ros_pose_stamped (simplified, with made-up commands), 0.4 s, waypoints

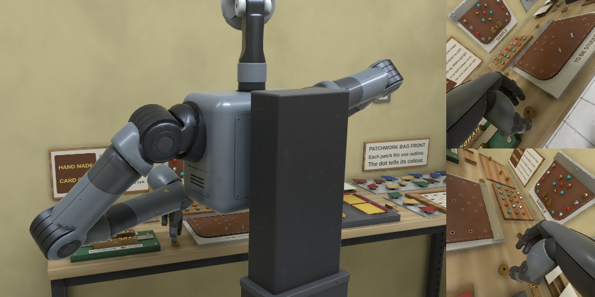R 453 -417 83, 1 1 -100, 89 46 1, 36, tips 17 20 123, 26 73 125, 6 73 124, -13 40 67. L 389 22 38, 0 0 -100, -84 55 0, 36, tips 17 -20 123, 26 -73 124, 6 -73 124, -13 -40 67. Base. Camera -795 635 578, 82 -54 -21, -55 -83 0
right_pose: {position: {x: 0.4529, y: -0.4166, z: 0.0828}, orientation: {x: -0.517, y: -0.856, z: -0.008, w: 0.001}}
right_gripper: {position: 0.0363}
right_thumb: {thumb_x: 0.0167, thumb_y: 0.0203, thumb_z: 0.1235}
right_index: {index_x: 0.0259, index_y: 0.0731, index_z: 0.1249}
right_middle: {middle_x: 0.0056, middle_y: 0.0729, middle_z: 0.1245}
right_ring: {ring_x: -0.0131, ring_y: 0.0403, ring_z: 0.0667}
left_pose: {position: {x: 0.3885, y: 0.0224, z: 0.0384}, orientation: {x: -0.475, y: 0.880, z: 0.001, w: 0.003}}
left_gripper: {position: 0.0363}
left_thumb: {thumb_x: 0.0169, thumb_y: -0.0203, thumb_z: 0.1234}
left_index: {index_x: 0.0259, index_y: -0.0733, index_z: 0.1245}
left_middle: {middle_x: 0.0056, middle_y: -0.0728, middle_z: 0.1243}
left_ring: {ring_x: -0.0131, ring_y: -0.0403, ring_z: 0.0667}
base: {forward: 0.0000, left: 0.0000, turn_left: 0.000}

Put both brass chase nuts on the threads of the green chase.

right_pose: {position: {x: 0.4533, y: -0.4267, z: 0.0404}, orientation: {x: -0.500, y: -0.866, z: -0.002, w: -0.003}}
right_gripper: {position: 0.0364}
right_thumb: {thumb_x: 0.0168, thumb_y: 0.0201, thumb_z: 0.1235}
right_index: {index_x: 0.0262, index_y: 0.0729, index_z: 0.1248}
right_middle: {middle_x: 0.0056, middle_y: 0.0726, middle_z: 0.1247}
right_ring: {ring_x: -0.0131, ring_y: 0.0403, ring_z: 0.0661}
left_pose: {position: {x: 0.3888, y: 0.0223, z: 0.0377}, orientation: {x: -0.478, y: 0.878, z: 0.001, w: 0.001}}
left_gripper: {position: 0.0365}
left_thumb: {thumb_x: 0.0170, thumb_y: -0.0198, thumb_z: 0.1236}
left_index: {index_x: 0.0259, index_y: -0.0737, index_z: 0.1247}
left_middle: {middle_x: 0.0056, middle_y: -0.0723, middle_z: 0.1245}
left_ring: {ring_x: -0.0131, ring_y: -0.0400, ring_z: 0.0668}
base: {forward: -0.0002, left: 0.0000, turn_left: 0.000}
